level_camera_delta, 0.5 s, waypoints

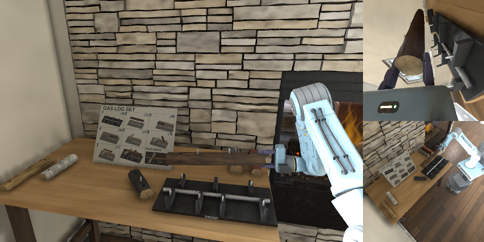R 311 494 866, -98 9 19, 9 100 -1, 47. Base. Camera 615, -1 33 94, 100 2 0

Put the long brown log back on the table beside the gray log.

R583564532503502509490 B500500500
